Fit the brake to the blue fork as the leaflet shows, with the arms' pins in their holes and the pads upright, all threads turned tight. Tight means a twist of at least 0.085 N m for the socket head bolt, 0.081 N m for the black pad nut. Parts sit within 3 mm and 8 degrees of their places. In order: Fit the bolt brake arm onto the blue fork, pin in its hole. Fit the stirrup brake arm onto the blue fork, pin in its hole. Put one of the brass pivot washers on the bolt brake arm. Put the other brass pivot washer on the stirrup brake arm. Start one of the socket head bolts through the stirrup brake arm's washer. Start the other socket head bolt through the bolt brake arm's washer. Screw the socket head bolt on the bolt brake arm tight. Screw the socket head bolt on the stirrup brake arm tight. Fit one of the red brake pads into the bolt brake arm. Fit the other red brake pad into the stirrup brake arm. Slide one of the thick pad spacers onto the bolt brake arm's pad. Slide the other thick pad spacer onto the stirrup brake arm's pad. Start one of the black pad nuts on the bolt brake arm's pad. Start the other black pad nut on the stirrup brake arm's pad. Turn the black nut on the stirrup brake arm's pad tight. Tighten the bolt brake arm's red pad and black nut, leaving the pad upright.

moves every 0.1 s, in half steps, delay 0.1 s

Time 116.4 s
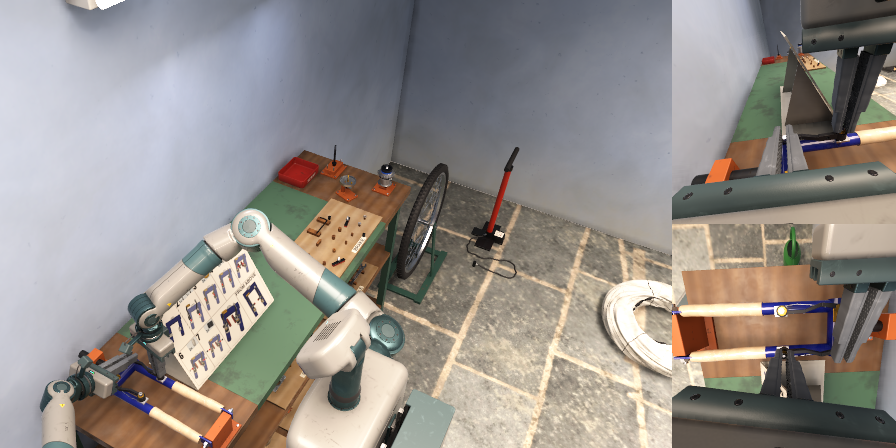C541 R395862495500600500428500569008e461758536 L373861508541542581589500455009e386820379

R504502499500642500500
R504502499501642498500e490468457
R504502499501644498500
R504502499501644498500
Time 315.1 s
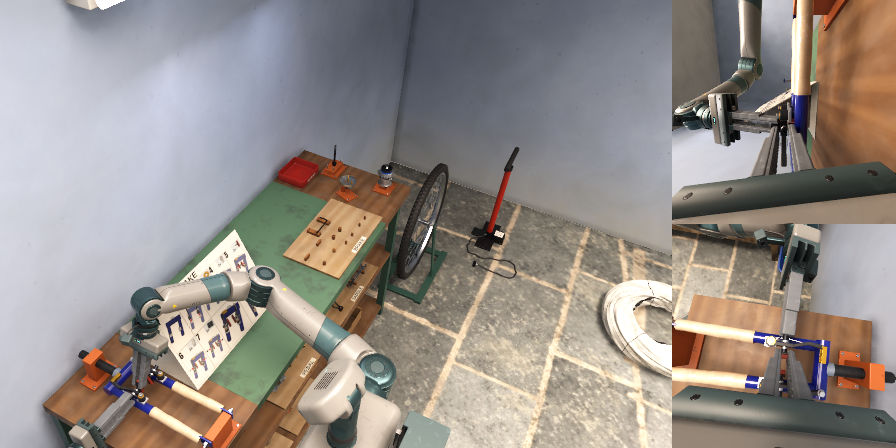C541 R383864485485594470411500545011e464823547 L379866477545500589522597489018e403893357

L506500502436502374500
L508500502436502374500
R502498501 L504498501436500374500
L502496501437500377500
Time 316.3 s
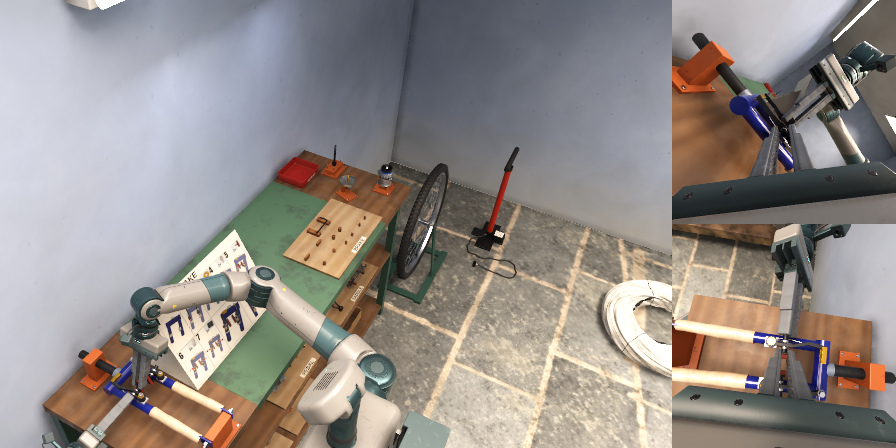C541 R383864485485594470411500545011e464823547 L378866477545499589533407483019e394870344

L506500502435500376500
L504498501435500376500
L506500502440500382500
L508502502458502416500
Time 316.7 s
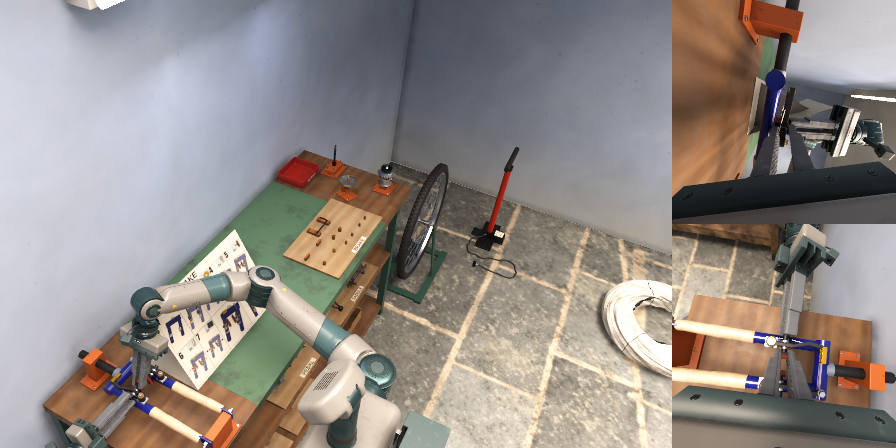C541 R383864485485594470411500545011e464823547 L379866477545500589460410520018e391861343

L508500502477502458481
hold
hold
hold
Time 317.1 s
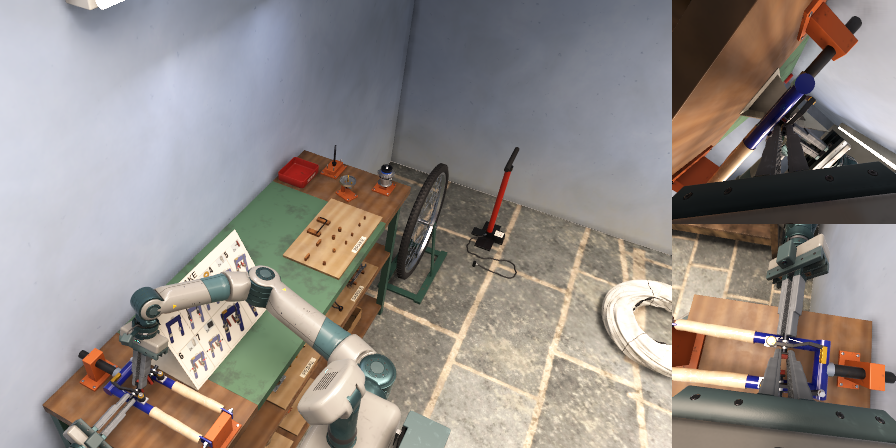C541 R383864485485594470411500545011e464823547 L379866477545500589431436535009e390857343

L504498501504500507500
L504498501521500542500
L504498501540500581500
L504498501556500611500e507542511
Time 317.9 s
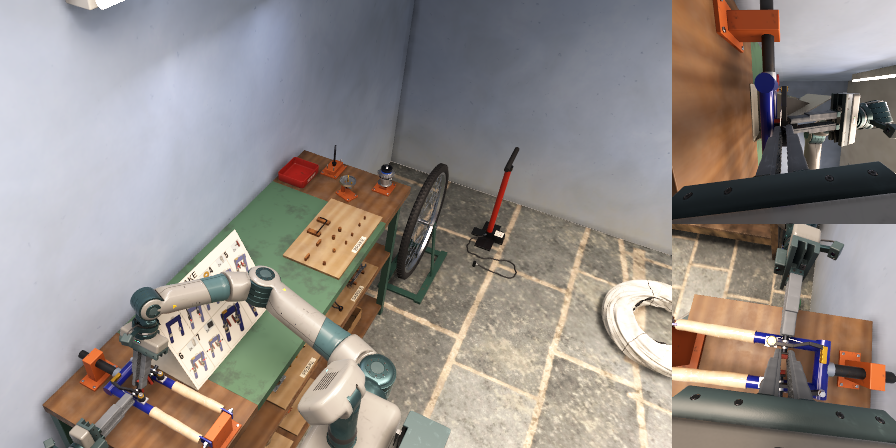C541 R383864485485594470411500545011e464823547 L379866477545501589497400502009e392865343

L504498501565502624500
L503498503565502624500
L503498503564500626500e515550525
L503498503562500625500
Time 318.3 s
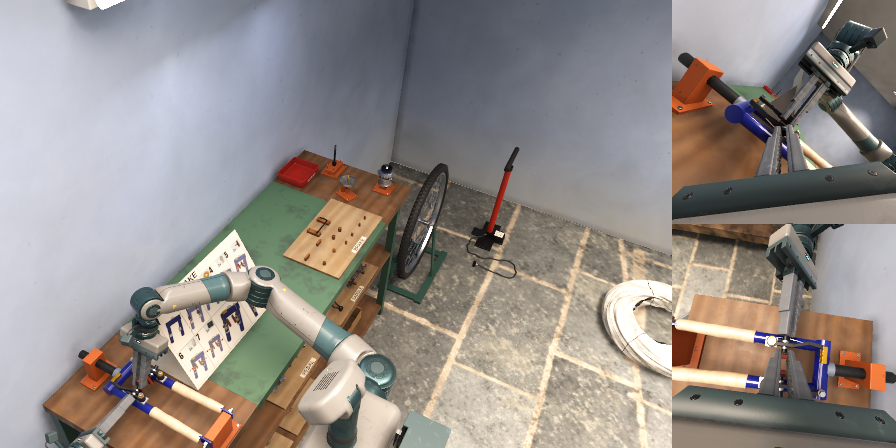C541 R383864485485594470411500545011e464823547 L379866477545500589564431467009e395874346

L506498502562500625500
L506500502563502623500
L504500501565502624500
L504500501565502624500e517546534
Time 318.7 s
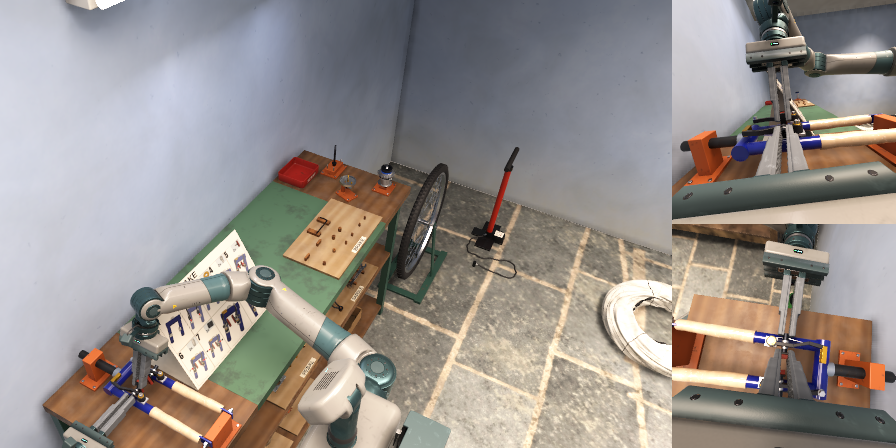C541 R383864485485594470411500545011e464823547 L379866477545501589589507455009e398882349

L503500503562500625500
L503500503562500625500
L503498503562500625500
L503498503562500625500
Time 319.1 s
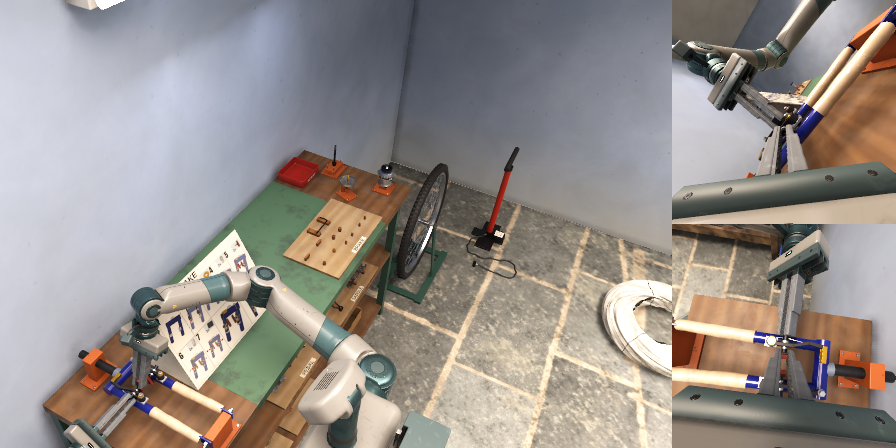C541 R383864485485594470411500545011e464823547 L379866477545500589555579472009e401889353

L503498503560500618500
L503498503542500584500
L503498503523500542500
hold
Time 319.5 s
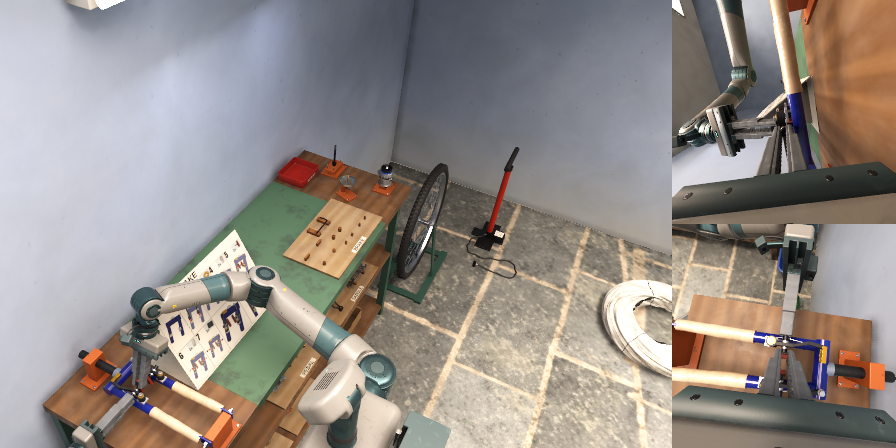C541 R383864485485594470411500545011e464823547 L379866477545500589490599505009e404896359

hold
hold
L504498501500500500510
hold
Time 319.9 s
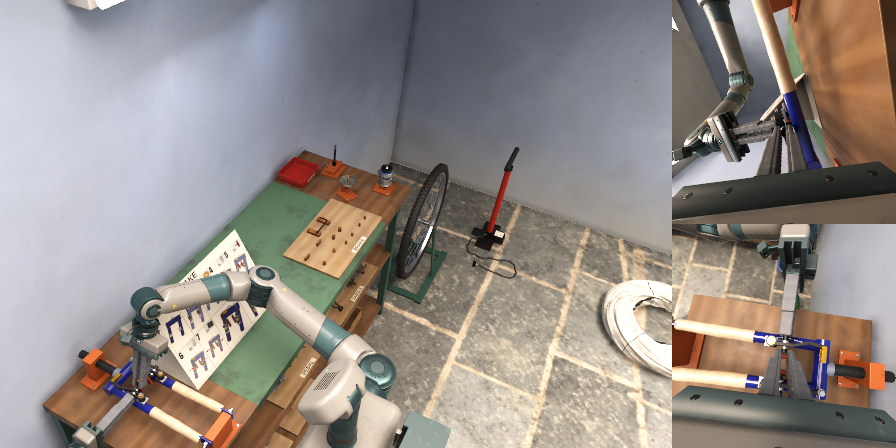C541 R383864485485594470411500545011e464823547 L379866477545500589485598508009e404896360

hold
hold
L503500503494502492500
L503500503477502458500
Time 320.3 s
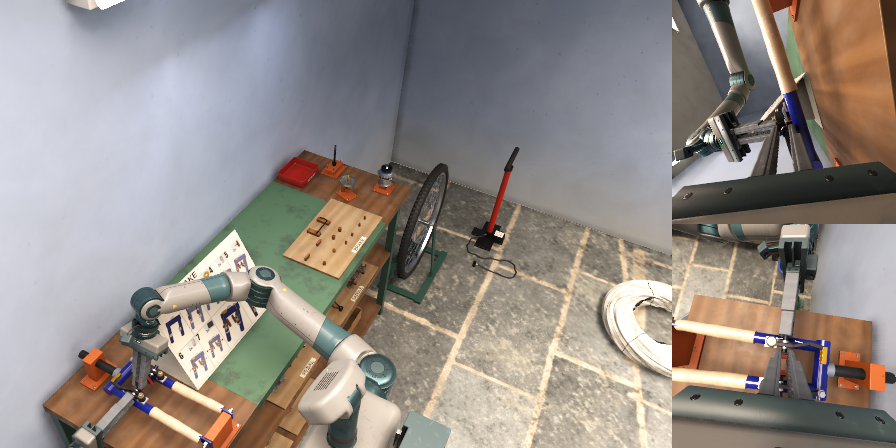C541 R383864485485594470411500545011e464823547 L379866477545499589484598508018e404896360

L503500503458500418500e485472481
L506500502442500387500
L506498500437500377500
L508500500436502372500
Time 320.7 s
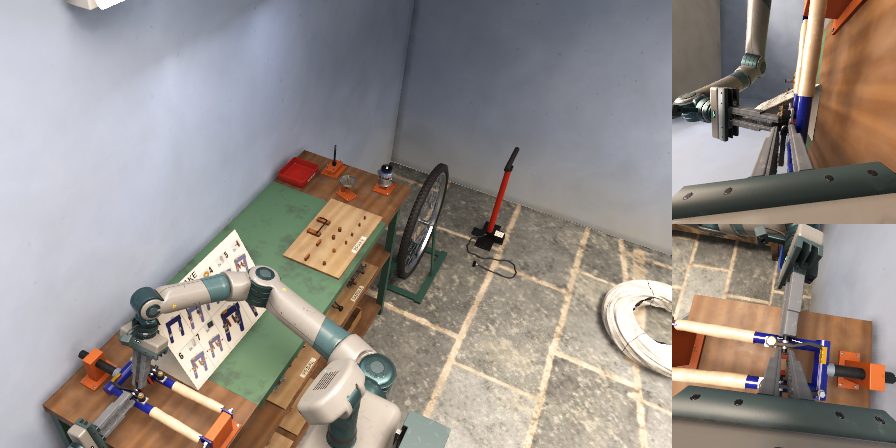C541 R383864485485594470411500545011e464823547 L379866477545500589530594485018e403893357

L508500502436502372500
L508500502436502372500e478456475
L506498502436500374500
L502496501436500374500
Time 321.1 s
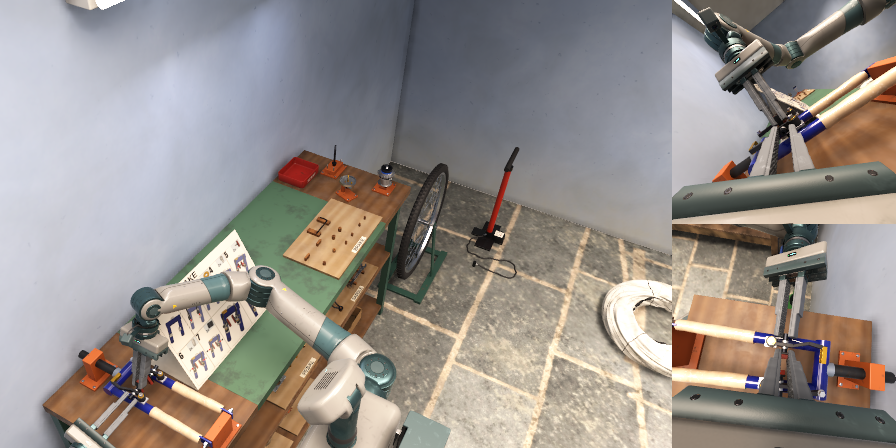C541 R383864485485594470411500545011e464823547 L380866477545499589583537458019e400887352

L500498500435500376500
L500498500438500375500
L500498500437500377500
L502498501438500375500
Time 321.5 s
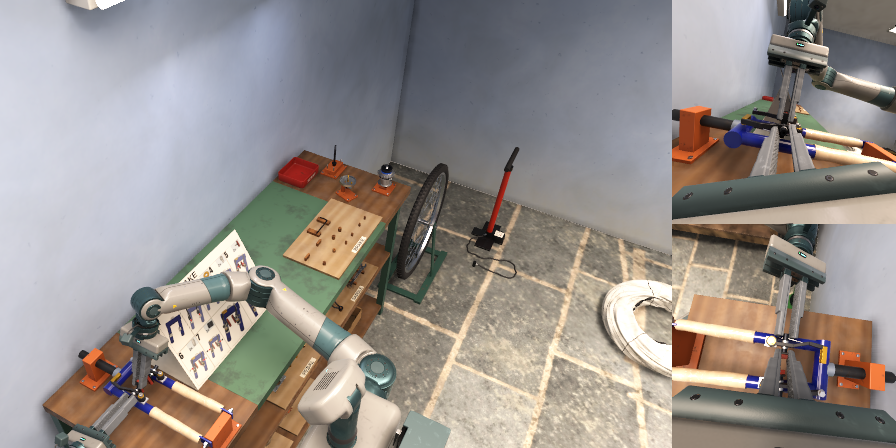C541 R383864485485594470411500545011e464823547 L379866477545500589580455459019e396878347

L502498499437500377500e483448488
L506502500436500374500
L508502500435502376500
L508502500436502374500
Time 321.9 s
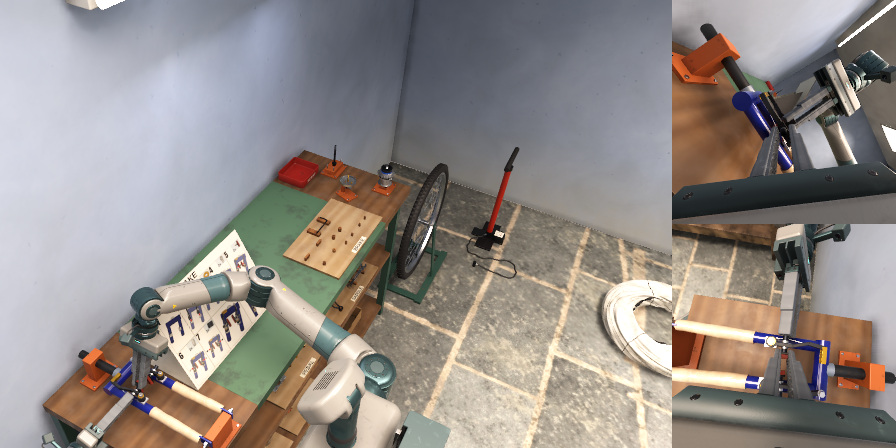C541 R383864485485594470411500545011e464823547 L379866477545499589524404487019e394870344

L508500502435502376500
L504498501435502376500
L508500502439502383500
L508502502456502416500e490466505
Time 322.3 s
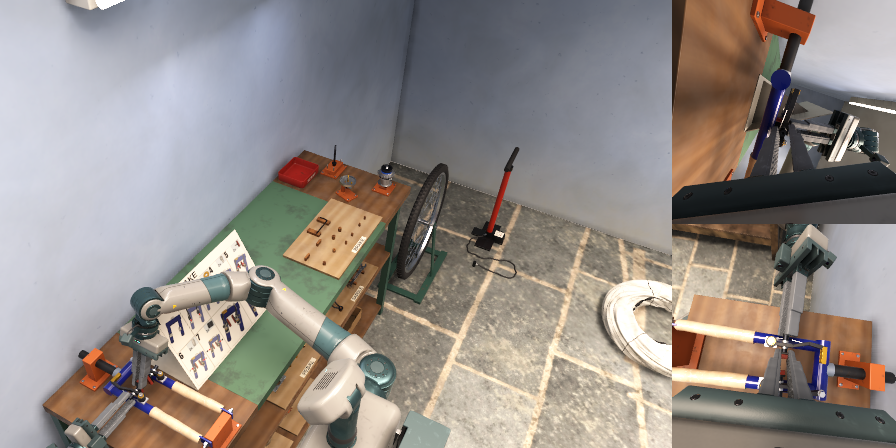C541 R383864485485594470411500545011e464823547 L378866477545500589452415524018e391862343

L508500502478500456482e495482503
L508500502e496492507
hold
hold
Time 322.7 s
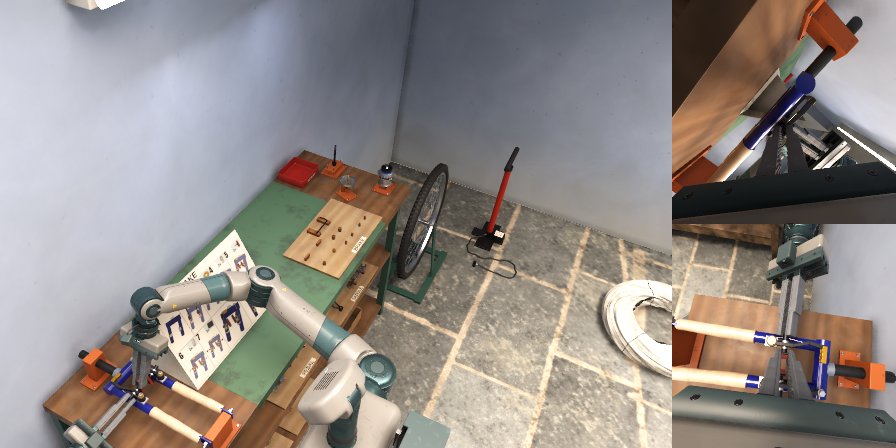C541 R383864485485594470411500545011e464823547 L379866477545499589431436534009e390857343

L504498501503502509500
L504498501520500544500
L506498502540500583500
L506498502556500611500
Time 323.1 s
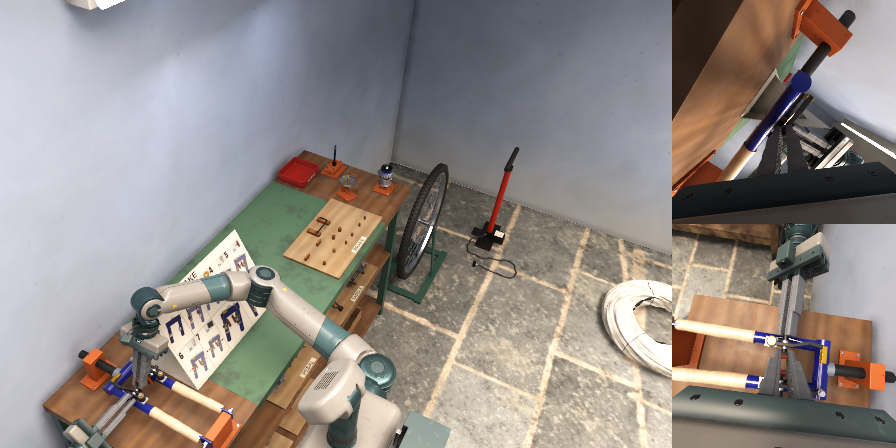C541 R383864485485594470411500545011e464823547 L379866477545500589440426530009e390857343

L506498502561502623500
L503498503564502626500
L503498503564500626500
L503498503564500626500e513552519
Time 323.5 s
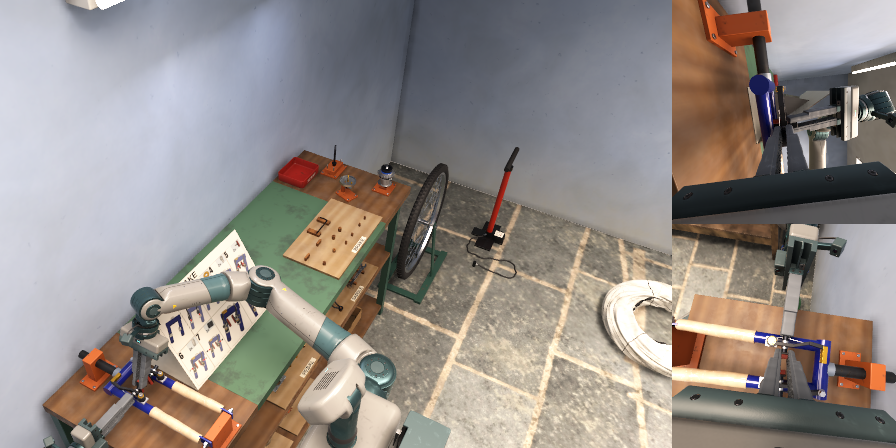C541 R383864485485594470411500545011e464823547 L379866477545500589506400497009e392866343

L506498502564500626500
L506498502564500626500
L506498502564502626500
L505498504562502625500
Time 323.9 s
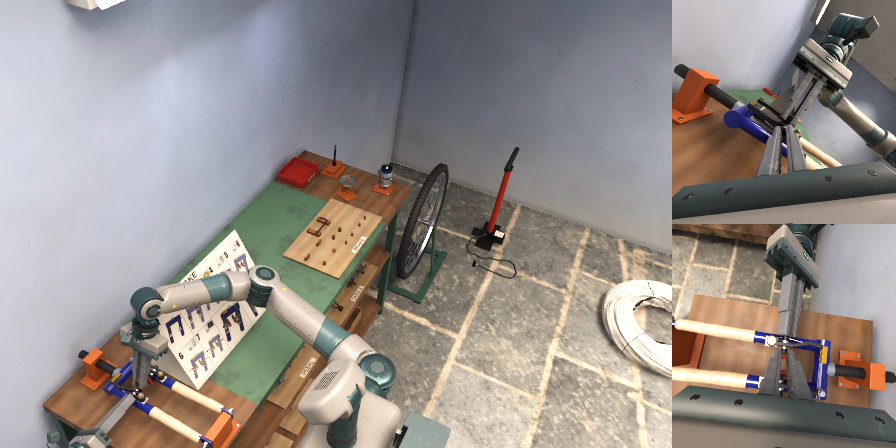C541 R383864485485594470411500545011e464823547 L379866477545500589571438465009e395874345

L503498503562502625500e514546529
L503498503565500624500
L506498502565502624500
L504498501564500626500
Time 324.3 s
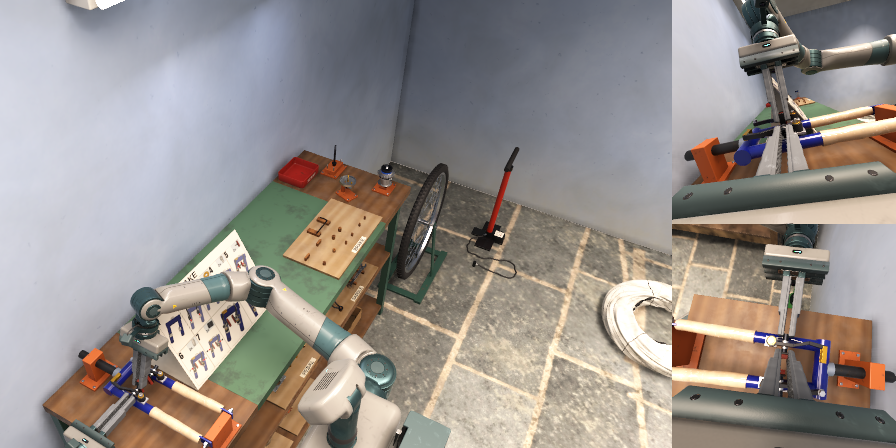C541 R383864485485594470411500545011e464823547 L379866477545500589588517456009e398882349

L504498501562500625500
L503498503562500625500e516538536
L505498504562502625500
L505498504564502626500
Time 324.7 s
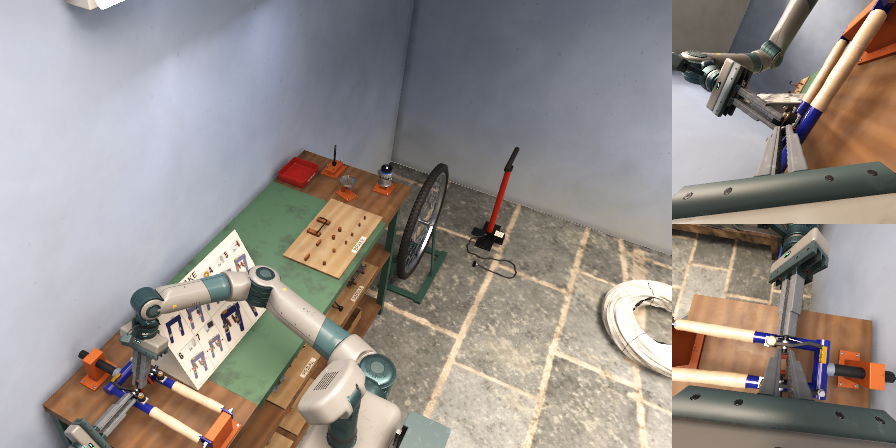C541 R383864485485594470411500545011e464823547 L379866477545500589547585476009e401890354

L503498503560500618500
L503498503544500582500
L503498503523500542500
hold
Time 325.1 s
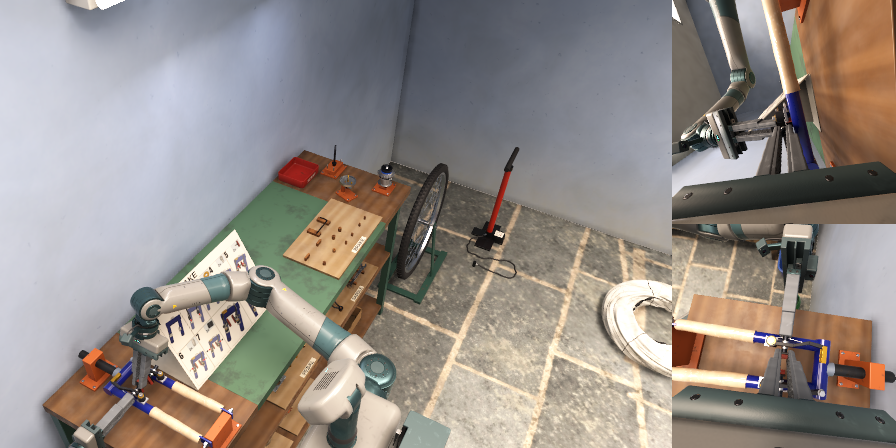C541 R383864485485594470411500545011e464823547 L379866477545500589488599506009e404896359

hold
hold
L503498503500500500510
hold
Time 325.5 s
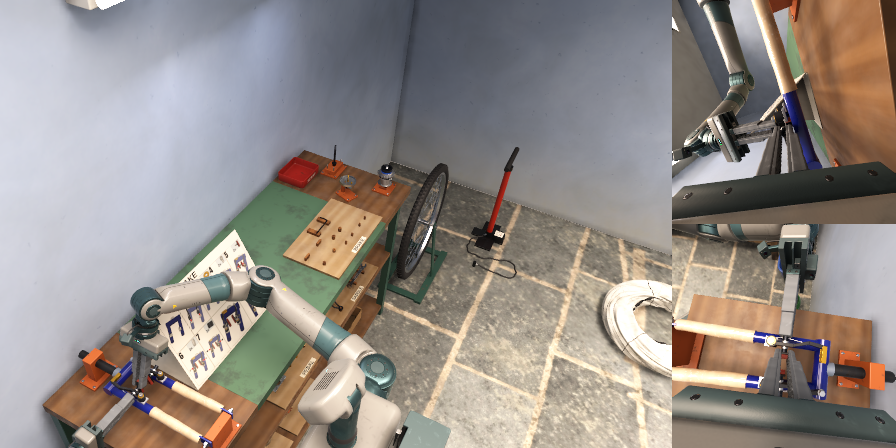C541 R383864485485594470411500545011e464823547 L379866477545500589485598508014e404896360

L503500503496500493500
L503500503477500458500
L503500503458500418500
L506500502442500388500e481466471
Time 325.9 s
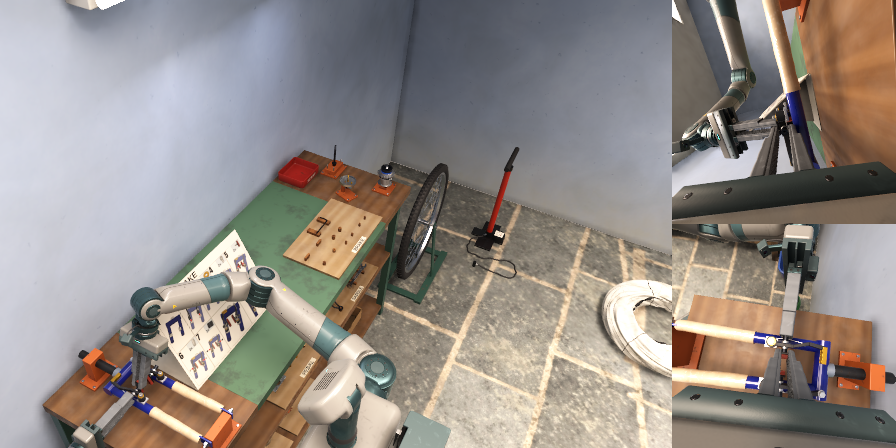C541 R383864485485594470411500545011e464823547 L379866477545500589497600502019e404896360

L506498502437500377500
L508500500436502372500
L508502502436502372500e481460473
L508502502436502372500e478456475
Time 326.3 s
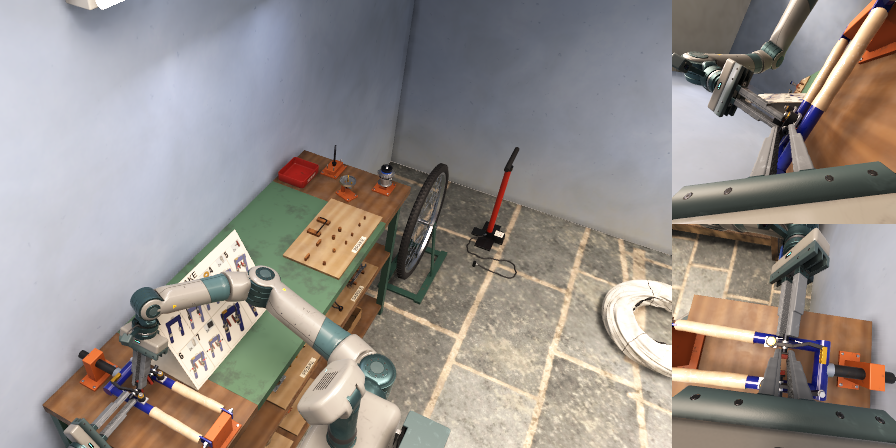C541 R383864485485594470411500545011e464823547 L379866477545500589562572469018e401890354

L506500502436502374500
L504496501436500374500
L502496501436500374500
L502498501436500374500
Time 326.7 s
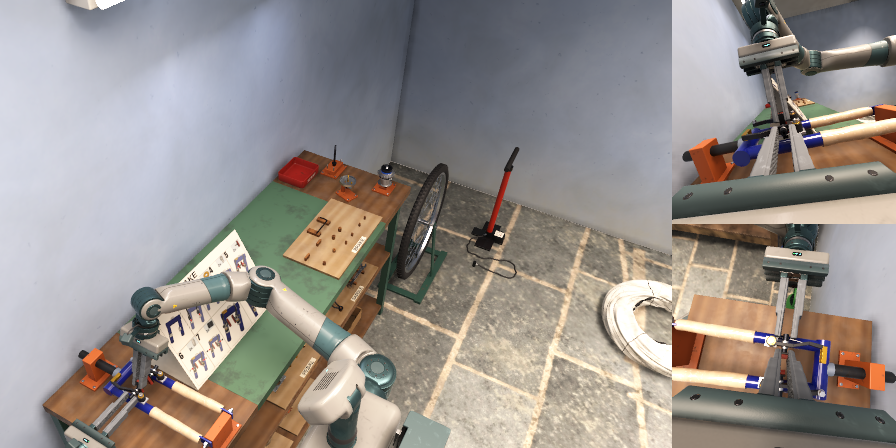C541 R383864485485594470411500545011e464823547 L380866477546500589589496455019e398883350

L502498501438500375500
L500498500437500377500
L502500499437500377500e483448487
L506502500435502376500
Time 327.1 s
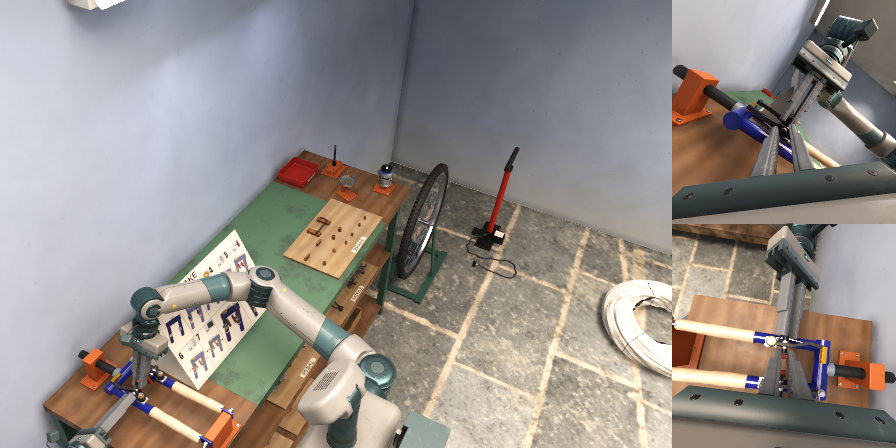C541 R383864485485594470411500545011e464823547 L379865477545499589557423471019e395875346

L508504500436502374500
L510502501436502374500
L508500502435500376500
L506498502435502376500
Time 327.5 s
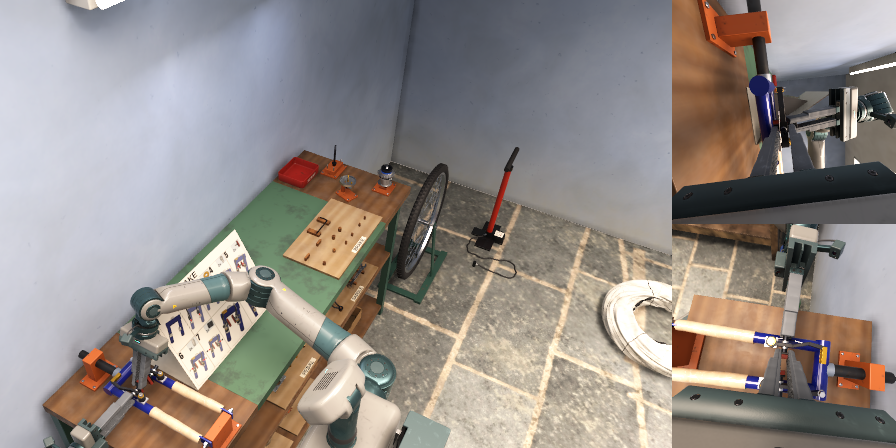C541 R383864485485594470411500545011e464823547 L379866477545499589486401506018e393866344

L508502502439502383500
L508502502456502416500
L510502501477502458482
L510500503491502487500
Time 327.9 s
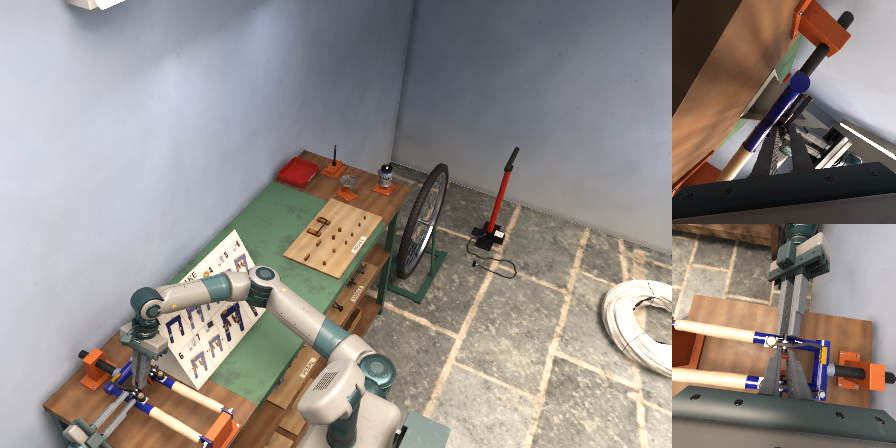C541 R383864485485594470411500545011e464823547 L379866477545499589433434533018e391859343

hold
hold
L504498501504500507500
L506496502523500542500e503514505
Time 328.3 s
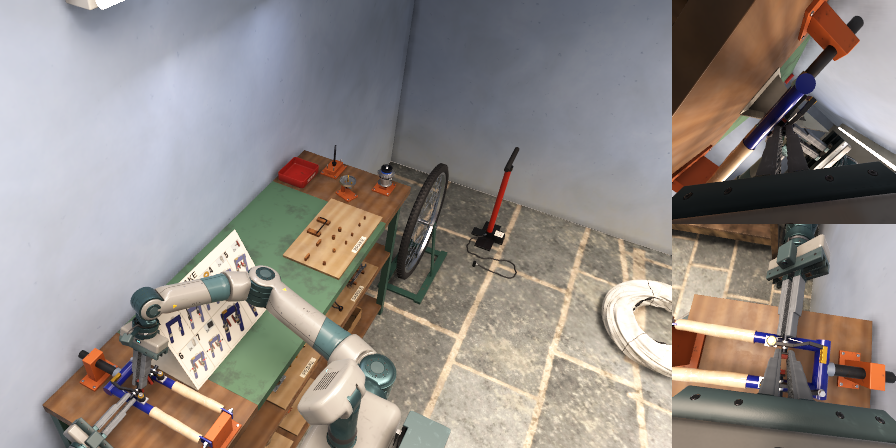C541 R383864485485594470411500545011e464823547 L379866477545500589431436535009e390858343

L506496502542500584500
L505496504556500613500
L505498504563500623500
L505498504564502626500
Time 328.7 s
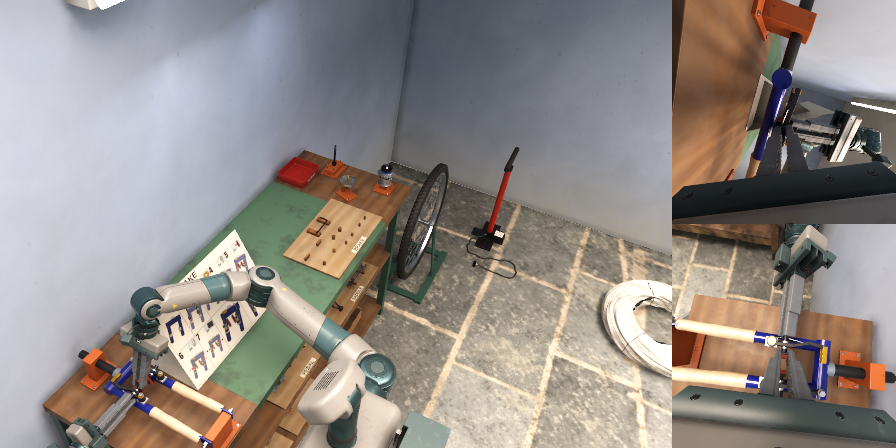C541 R383864485485594470411500545011e464823547 L379866477545501589469406516009e391861343

L505498504564502626500
L505498504564500626500e513552519
L505498504564500626500
L505498504564500626500
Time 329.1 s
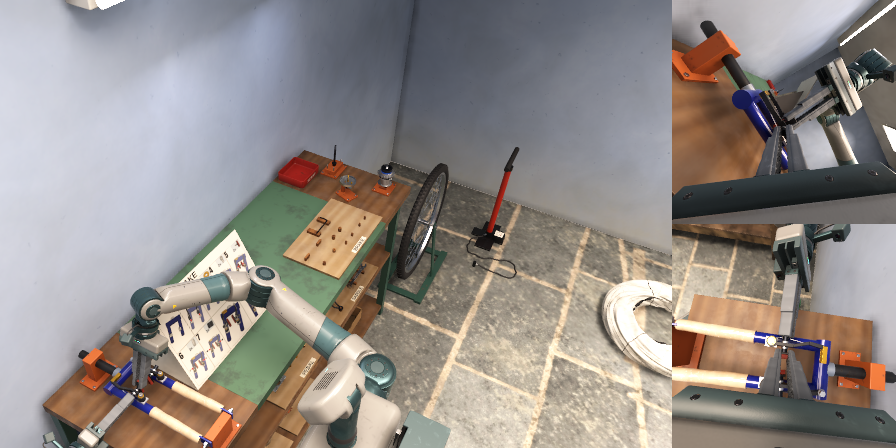C541 R383864485485594470411500545011e464823547 L379866477545500589541411480009e394870345

L505498504564502628500
L505498504564502626500
L505498504564502626500
L505498504564502626500e515546532
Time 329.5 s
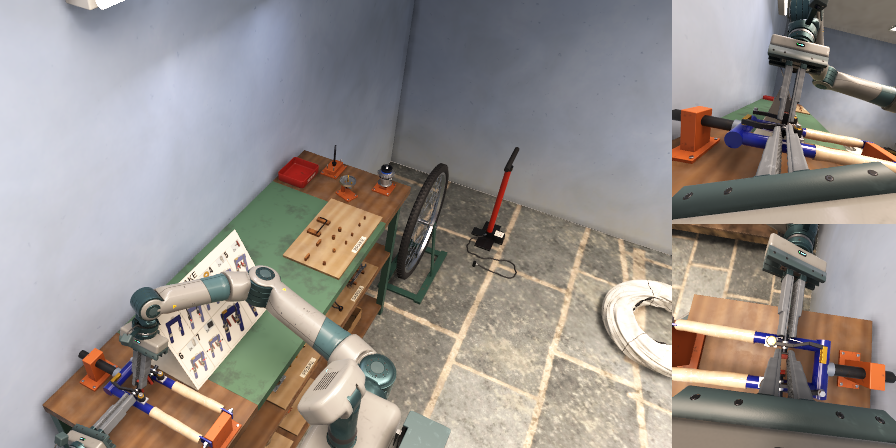C541 R383864485485594470411500545011e464823547 L379866477545501589586475456009e396878347

L505498504564500626500
L505498504564500626500
L505498504564500626500
L505498504564502628500
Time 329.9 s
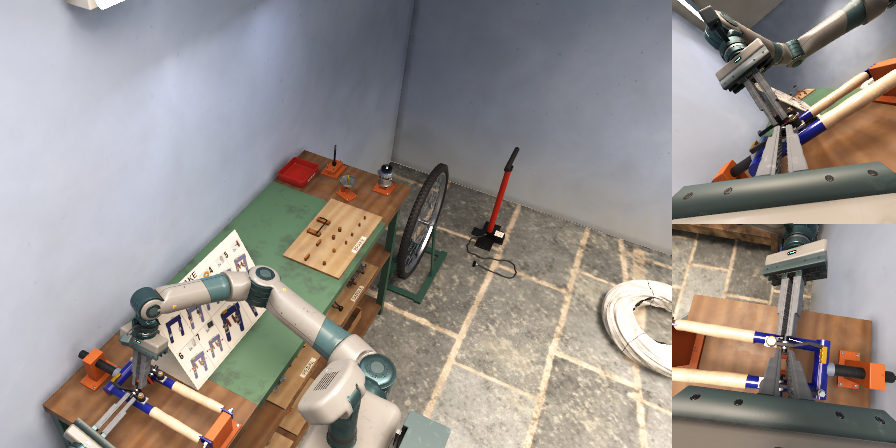C541 R383864485485594470411500545011e464823547 L379866477545500589575555462009e399886351

L505498504564502628500
L505498504564502628500e517536541
L505498504562500619500
L505498504544500584500
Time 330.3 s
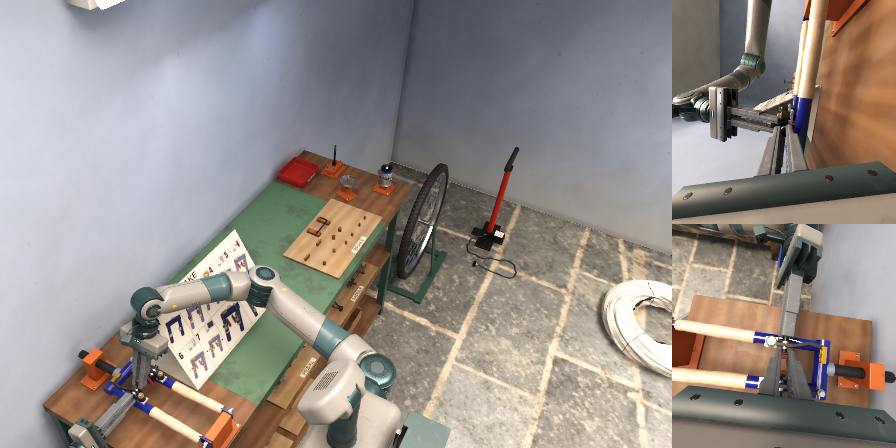C541 R383864485485594470411500545011e464823547 L379866477545501589513599493009e403893357

L505498504524500545500
hold
hold
hold
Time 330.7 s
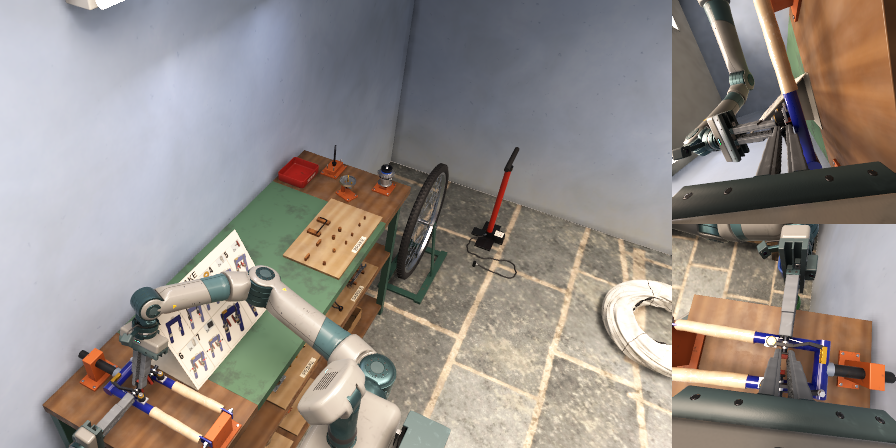C541 R383864485485594470411500545011e464823547 L379866477545500589485599508009e404896360

L503498503500500500510
hold
hold
hold
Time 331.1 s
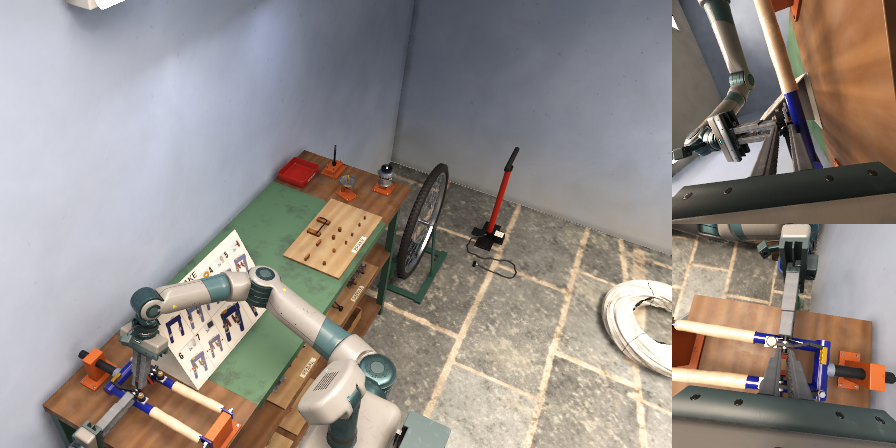C541 R383864485485594470411500545011e464823547 L379866477545500589485599508019e404896360

L505500506497500495500
L505500506479500460500
L505500506460500419500
L505500504444500389500
L506500502439500377500e481464473
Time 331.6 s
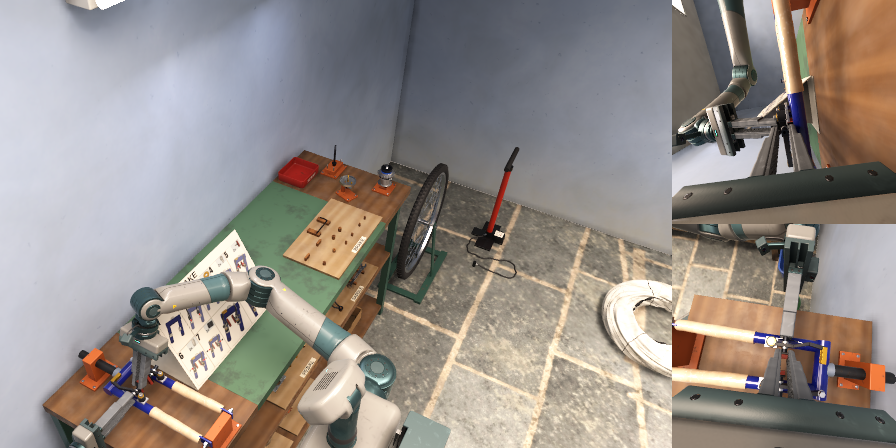C541 R383864485485594470411500545011e464823547 L379866477545500589505600498018e403895359

L508502500436502374500
L508502500436502372500
L508502502436502374500
L506500502436502374500
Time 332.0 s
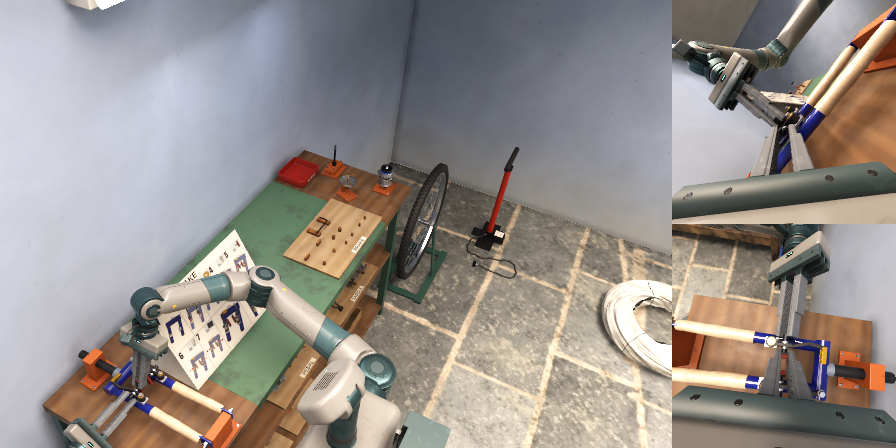C541 R383864485485594470411500545011e464823547 L379865477545500589569564466019e400888353

L502498501438500375500e479454479
L502496501438500375500
L504496501438500375500
L502496501437500377500
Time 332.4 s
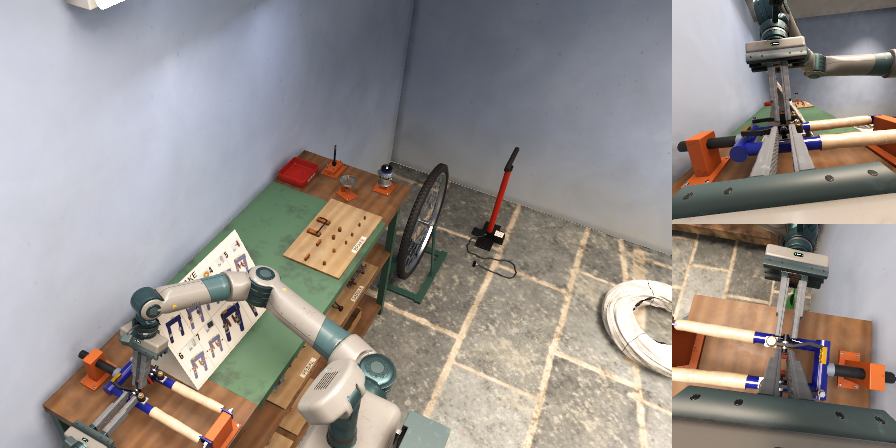C541 R383864485485594470411500545011e464823547 L379866477545500589588485455019e397881349

L502498501435500376500
L502500501435500376500
L504504499435500376500e483448488
L507506498436502374500
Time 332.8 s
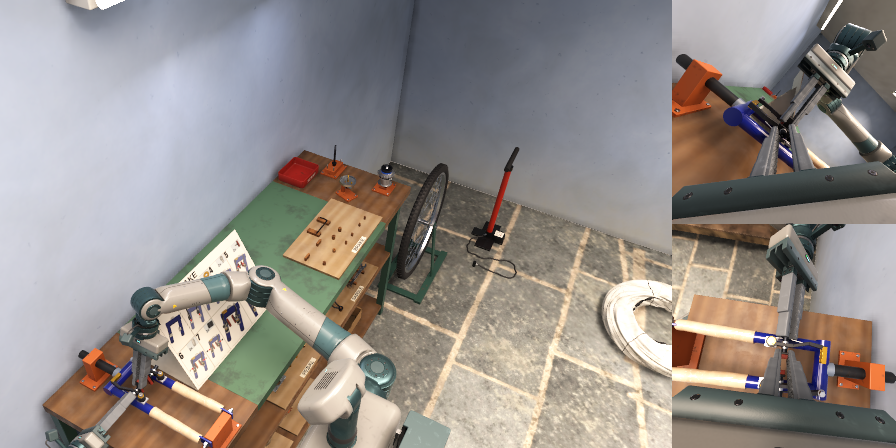C541 R383864485485594470411500545011e464823547 L379865478545499589549417474019e394873346

L509504498436502374500
L508502500436502374500
L508500502435502376500
L508502502439502383500
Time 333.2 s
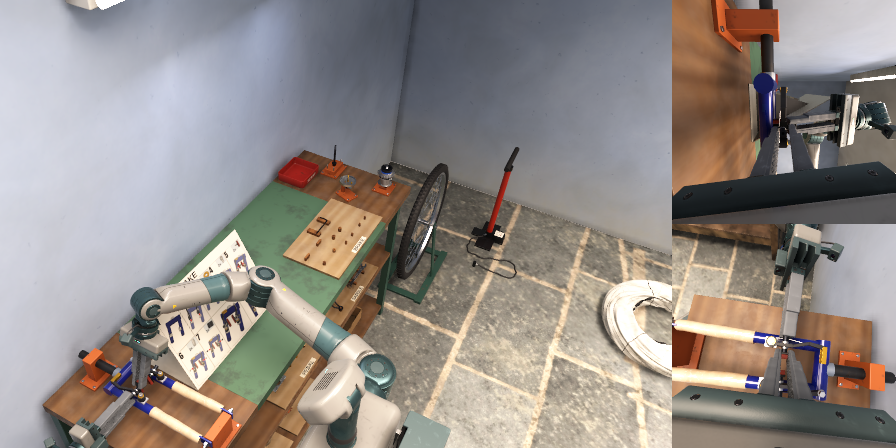C541 R383864485485594470411500545011e464823547 L379865477545499589477403510018e392864344

L510502503456502418500
L510502503475502457482
hold
L508500502
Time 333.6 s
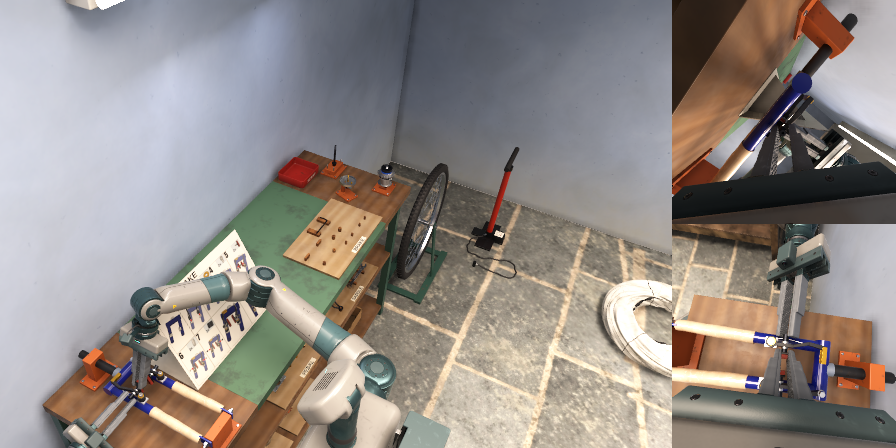C541 R383864485485594470411500545011e464823547 L379866477545500589432435534016e391858343

hold
L506498502504500507500
L505498504523500542500e502516509
L505498504542500584500
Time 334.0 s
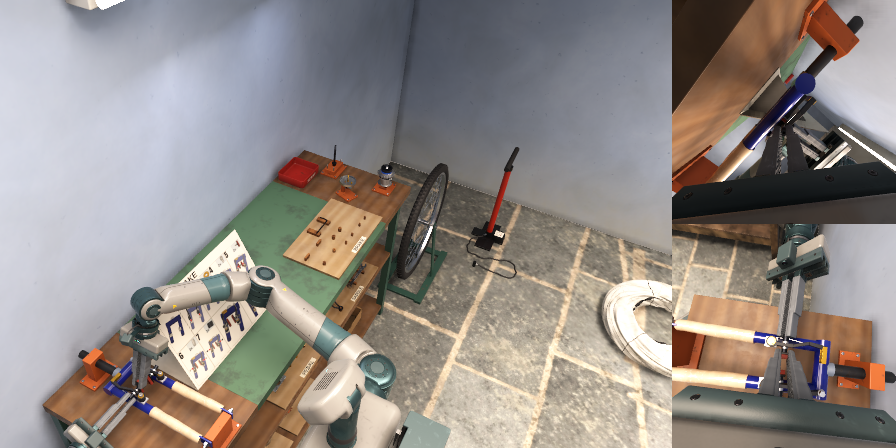C541 R383864485485594470411500545011e464823547 L379866477545500589431436535009e391858343

L505498504558500613500
L505498504562500625500
L505498504564500628500
L505496504564500628500
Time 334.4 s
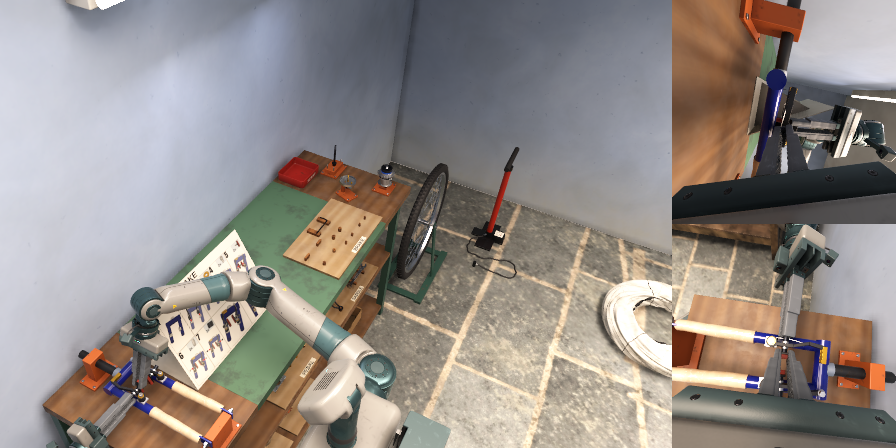C541 R383864485485594470411500545011e464823547 L379866477545500589477403512009e392864343

L505498504564502628500e513552521
L505498504566502628500
L505498504566502628500
L505498504566500627500
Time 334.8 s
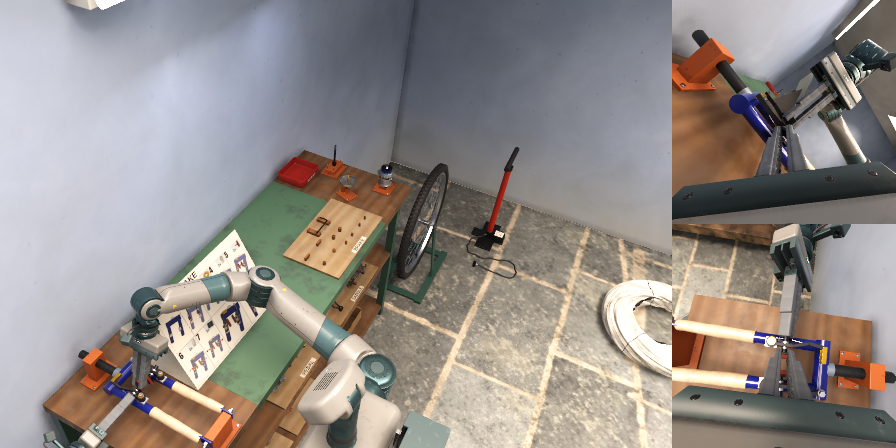C541 R383864485485594470411500545011e464823547 L379866477545501589549416476009e394872345

L505498504564500626500e517550526
L505498504564500628500
L505498504564500628500
L505498504566502628500
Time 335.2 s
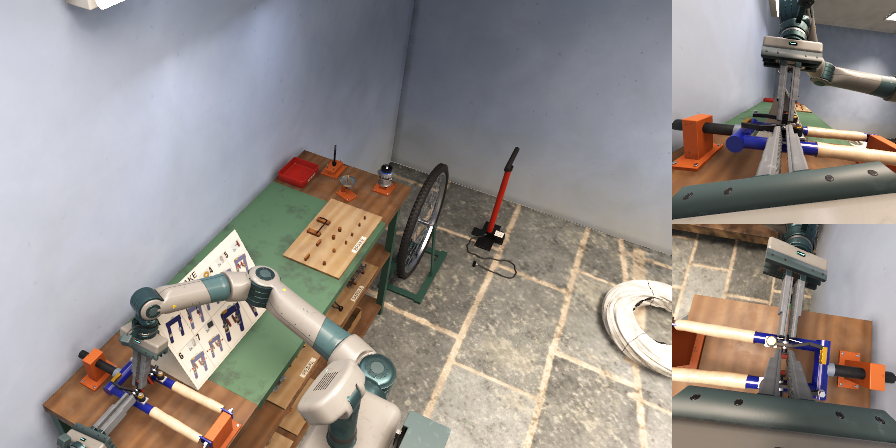C541 R383864485485594470411500545011e464823547 L379866477545500589588485456009e397881348

L505498504566502628500
L505498504564502628500e518542539
L507498504564500628500
L507498504564500628500
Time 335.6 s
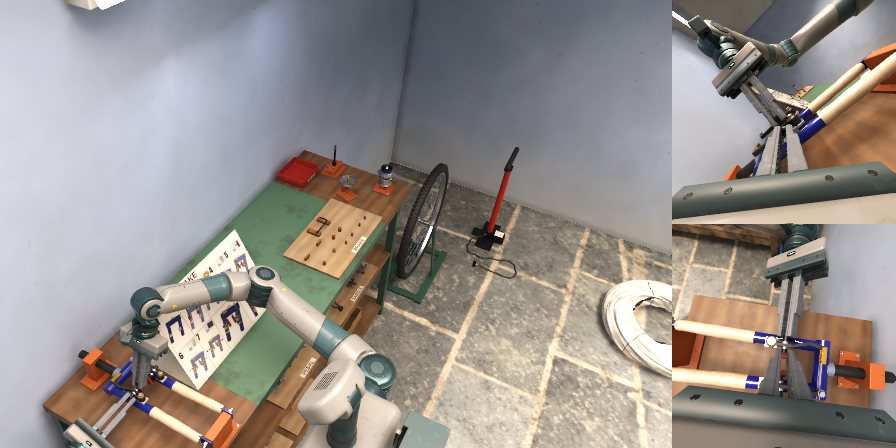C541 R383864485485594470411500545011e464823547 L379866477545500589569563465009e400889353

L505498504566502628500
L505498504562502621500
L505498504543502586500
L505498504524500545500
